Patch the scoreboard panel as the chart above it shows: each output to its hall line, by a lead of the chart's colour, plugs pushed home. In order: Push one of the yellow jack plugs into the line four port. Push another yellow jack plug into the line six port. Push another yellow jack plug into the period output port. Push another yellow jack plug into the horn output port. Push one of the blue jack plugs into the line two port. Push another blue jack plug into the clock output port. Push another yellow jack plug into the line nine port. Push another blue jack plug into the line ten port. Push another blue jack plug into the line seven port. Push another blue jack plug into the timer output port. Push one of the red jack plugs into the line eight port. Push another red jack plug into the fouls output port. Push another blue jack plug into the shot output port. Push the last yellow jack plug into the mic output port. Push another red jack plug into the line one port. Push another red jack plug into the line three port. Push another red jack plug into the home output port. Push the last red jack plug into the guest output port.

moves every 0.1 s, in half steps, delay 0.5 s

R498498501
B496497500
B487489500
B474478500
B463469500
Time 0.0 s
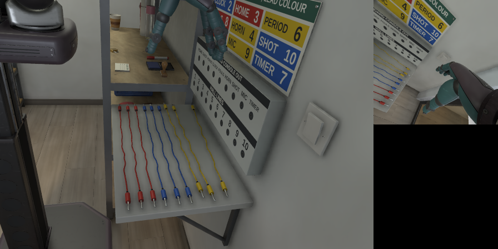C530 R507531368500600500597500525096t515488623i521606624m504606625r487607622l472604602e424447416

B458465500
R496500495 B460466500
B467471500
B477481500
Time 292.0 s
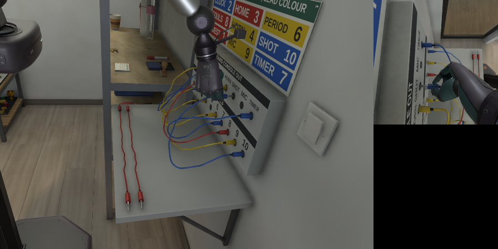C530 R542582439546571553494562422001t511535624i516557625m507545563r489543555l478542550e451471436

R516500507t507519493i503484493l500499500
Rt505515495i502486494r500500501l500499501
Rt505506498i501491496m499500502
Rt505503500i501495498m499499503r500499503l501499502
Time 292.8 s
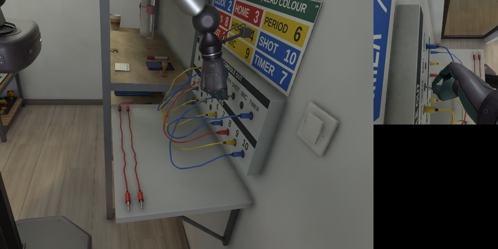C530 R546581439546572553494562422000t511542622i517553624m507545563r489543556l478542551e453473436

Rt503502499i501496498m500500501
R498504505t502502499
R498500501t502498501i500501500m500500502r500500502l501500501
R499498496t501491502i498508501m500499503r500499503l501499503
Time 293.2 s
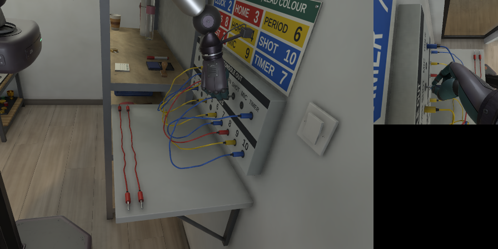C530 R546581440546571553494562422000t513541622i517554624m506544568r490542561l478540555e453473436

Rt501487503i498512502m500499504r500499503
R497498497t500488502i498512502m500500502r500500502l500499502
Ri499506501m500500502r500500502l500500502
Rt500498500i500502500l500500501
hold
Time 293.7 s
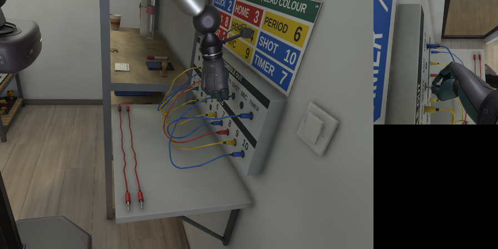C530 R547581440546571553494562422000t515538623i516556624m506544571r490541563l479540557e453473436

hold
hold
R496500500495492493500
R491500499489482487500
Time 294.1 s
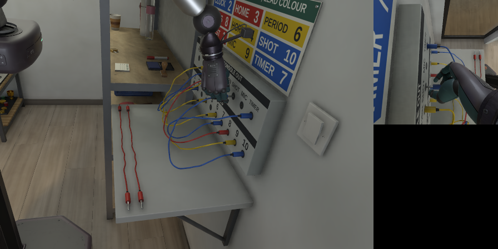C530 R546581439546571553494562422013t515527625i515566626m506543574r490540566l479539560e453472436

R487502501484474481500
R486502501481470479500
R486504501483472479500
R486504503485478482500
R487506501491486488500
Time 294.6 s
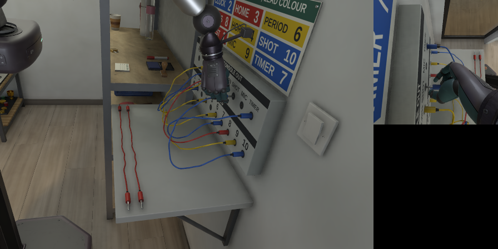C530 R546581439545571553499560420013t515527625i515566626m506543574r490540566l478539560e452472436

R490506502
hold
R496502500
hold
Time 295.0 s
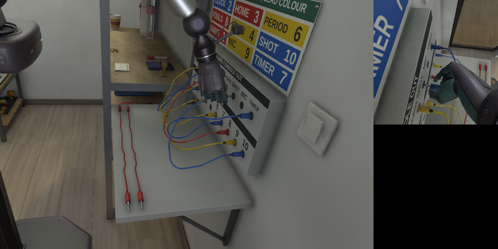C530 R544582440545572553517552416013t515527625i515566626m506543574r490540566l478539560e450470439

hold
hold
Rt500506500i500494500
hold
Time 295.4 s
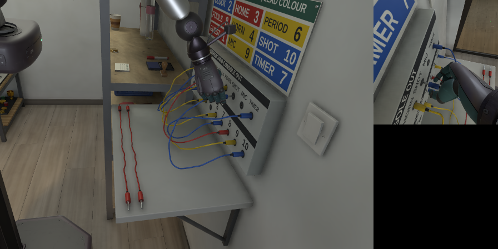C530 R543583440545572553522549416013t515527625i515566626m506543574r490540566l478539560e450470439

Rt500506500i500494500
Rt500505500i501494500
Rt500505500i500498500
Rt500507498i501492497m500500499
Rt502519492i504480491m500500497r500500497l501500498
Rt504530486i506469485
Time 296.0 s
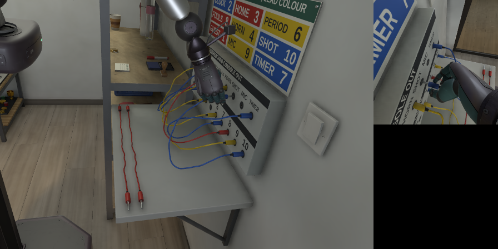C530 R543583440545572553522549416005t515532625i515561626m506543574r490540566l478539560e450470439

Rt504532484i506468483m500500497r500500497l501500497
Rm500500497r500500497
Rt504531485m500500497l501500497
Rm500500497r500500497
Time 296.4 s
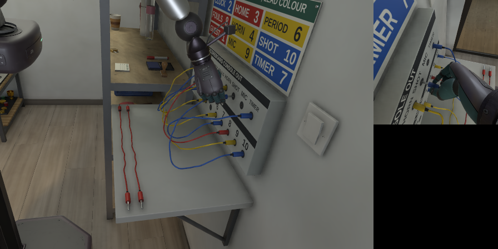C530 R543583440545572553522549416002t515534625i516559626m506543574r490540566l478539560e450470439

Rm500500497r500500497l500500498
Rm500500497l500500498
Rm500500497r500501497l500501498
hold
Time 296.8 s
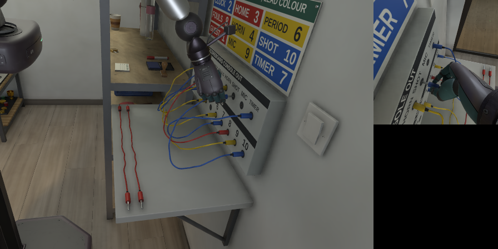C530 R543583440545572553522549416000t515536624i516558625m507543570r490540562l479539556e450470439

Rm500501497l500501499
hold
Rr500501499l500501499
hold
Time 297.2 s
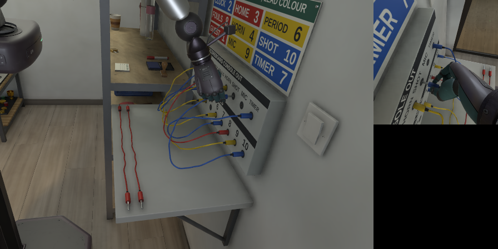C530 R543583440545572553522549416000t515536624i516558625m507544566r490540558l479539553e450470439

hold
R497496499r499502499l500501499
hold
R499496498
R499496498
R502496499
R507496502
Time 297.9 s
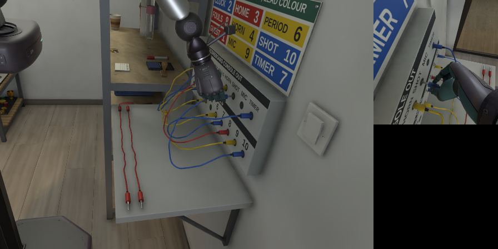C530 R543583440545572553522549416001t515536624i516558625m507545563r490541557l478541551e450470439

R511496502
R515496505
R517496506
R516496509
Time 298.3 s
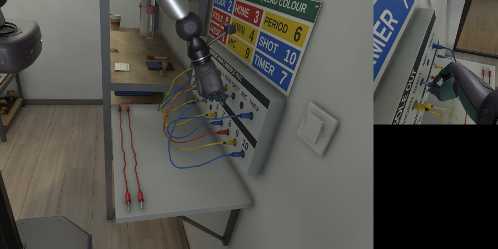C530 R543583440545572553522549416001t515536624i516558625m507545563r490543556l478542551e450470439

R516496509
Rt508531485
hold
hold
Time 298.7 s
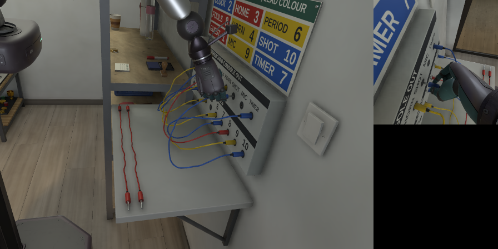C530 R544582440545572553522549415001t514536624i516558625m507545563r490543556l478542551e450471439

hold
R505498502t505516494i503483493
R499498498t500499500i500499500
Rt500498500i500502500
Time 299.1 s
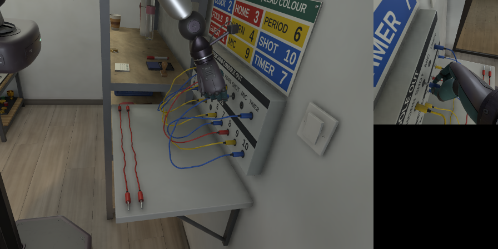C530 R545582440545572553521549415001t512536623i516559625m507545563r490543556l478542551e451471440

Rt500497500i499504500
R497500499t501494500i499507500m500500502r500499502l500499501
Rt503493500i500507500m500497504r501497503l501497503
Rt503495501i500503500m500499507r500499505l500499504
Rt502499501m500500504r500499504l501499506
Rm500501505l501499505
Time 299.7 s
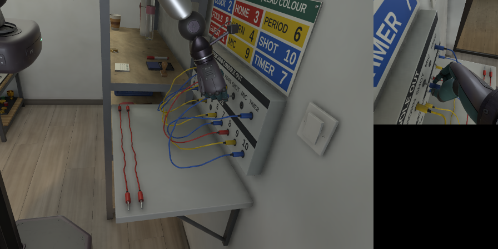C530 R545582440545572553522549416005t512533624i515561625m507545563r490543556l478542551e450471439

Rm499500505r500500502l501499504
Rr500500502
Rr500500502
Rr500500502l500500501
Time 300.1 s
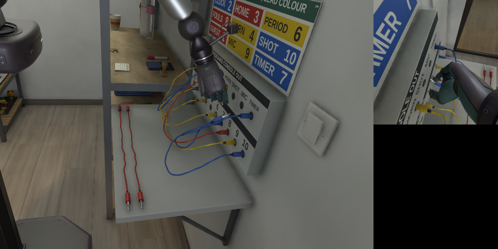C530 R545582440545572553522549416013t515527624i515567625m507543569r490541561l478540555e450470439

Rr500500502
Rr500500502
hold
hold
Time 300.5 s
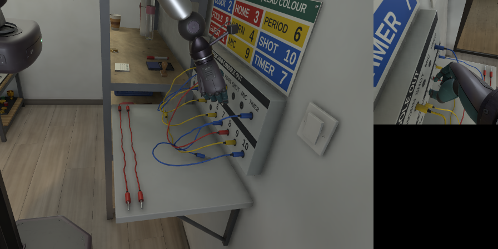C530 R545582440545572553522549416012t515527625i515567625m506543574r490541564l479539559e450470439

hold
hold
hold
hold
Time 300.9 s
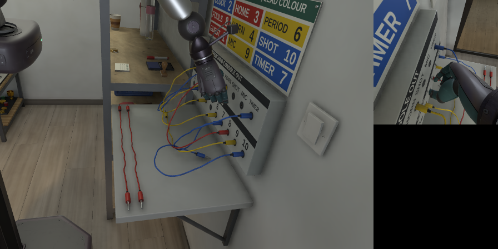C530 R545582440545572553522549416012t515527625i515567625m506543574r490541566l478539560e450470439

hold
hold
hold
R488498496
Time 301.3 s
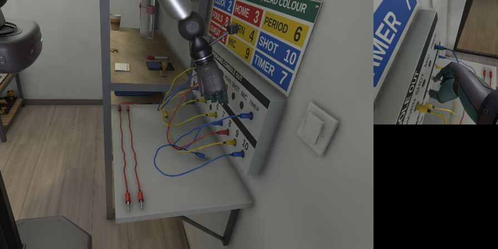C530 R545582440545572553522549416012t515527625i515567625m506543574r490541566l478539560e450470439

R477498492
R463492487
R452488482
R441484480497498497500
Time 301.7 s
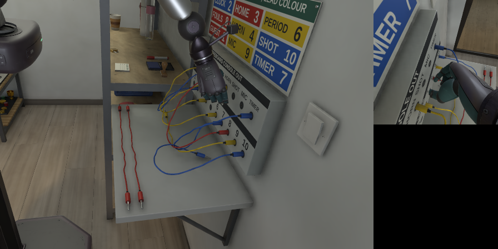C530 R545582440545572553522549416012t515527625i515567625m506543574r490541566l478539560e450470439

R433484481493494494500
R425492489487488488500
R421506495481484484500
R418524500474478482500
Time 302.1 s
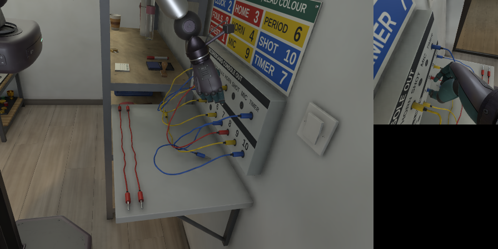C530 R540582439545571553522549416012t515527625i515567625m506543574r490541566l478539560e448467439

R418538504469476482500
R417552502466476483500e483556638
R415562501463478487500
R410570501462482496500
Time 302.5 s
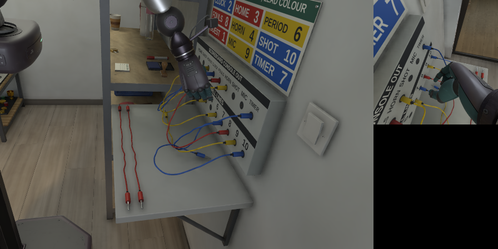C530 R528580436546572551529542414012t515527625i515567625m506543574r490541566l478539560e442462443

R406574500460486503500
R409576499463490510500
R420574499466496513500
R442568499473500513500
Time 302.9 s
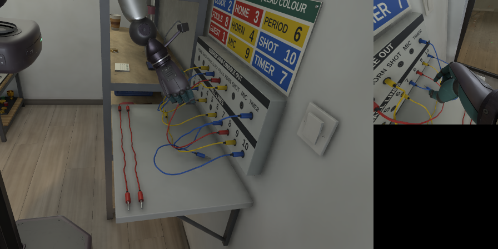C530 R514589437547577544545522413012t515527625i515567625m506543574r490541566l478539560e439469463

R466562500481502512500
R490554502
R508550503
R519548503
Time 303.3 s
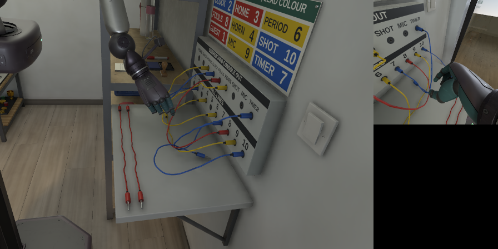C530 R499602437541587529550505414012t515527625i515567625m506543574r490541566l478539560e433485485

R521544505e511552511
R520540503e510548509
R516536502e510544505
R513526501
